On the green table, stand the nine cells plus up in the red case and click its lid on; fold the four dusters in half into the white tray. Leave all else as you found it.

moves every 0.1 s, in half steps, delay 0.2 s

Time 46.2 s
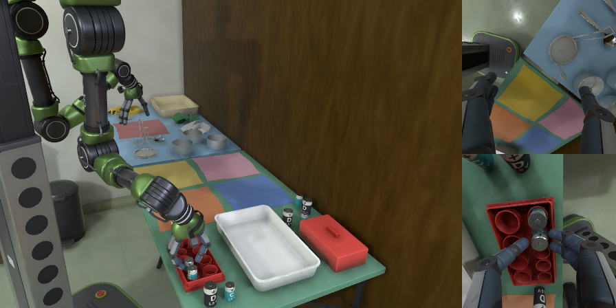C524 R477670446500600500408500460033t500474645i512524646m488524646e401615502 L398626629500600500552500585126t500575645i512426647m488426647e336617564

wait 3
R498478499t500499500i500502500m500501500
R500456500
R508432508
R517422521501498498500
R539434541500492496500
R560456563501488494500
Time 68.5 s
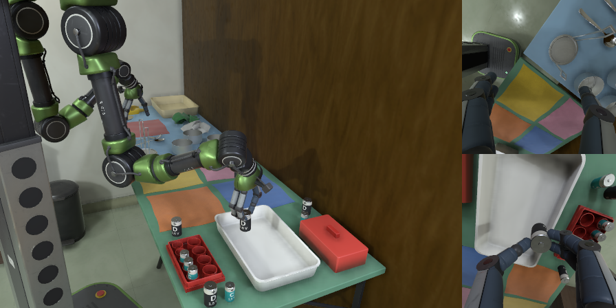C524 R513645466501600501429501429024t500480644i512521646m488522646e423616484 L398626629500600500552500585126t500575645i512426647m488426647e336617564

R416500413499542502500
R423512422499538502500
R435528434499534502500
R454546456499522502500
R474556475498512499500
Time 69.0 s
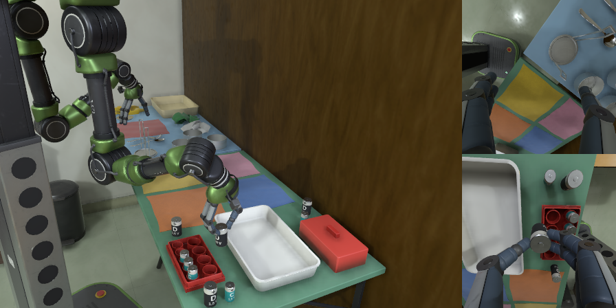C524 R496646449500600501412500453024t500480644i512521646m488521646e413617488 L398626629500600500552500585126t500575645i512426647m488426647e336617564

R487554490
R495542496
R498526499
hold
hold
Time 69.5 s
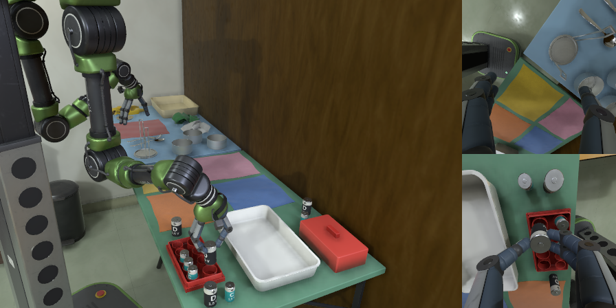C524 R492656444500600500408500460024t500480644i512521646m488521646e410617491 L398626629500600500552500585126t500575645i512426647m488426647e336617564

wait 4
R498498499
hold
hold
R498502499499500502500
R498506499498500504500
R500510500498500505500
R500512500498500505500
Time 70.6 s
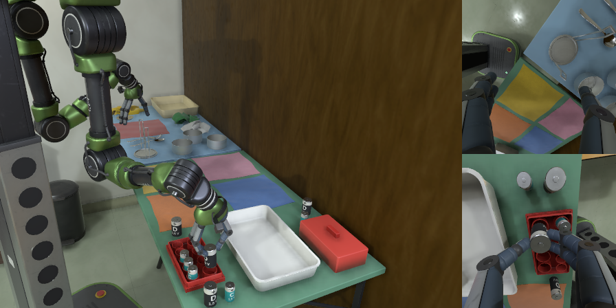C524 R492657444500600500408500460024t500480644i512521646m488521646e410617491 L398626629500600500552500585126t500575645i512426647m488426647e336617564

R500512500
R498512499
R498512499
R498514499
R497514501
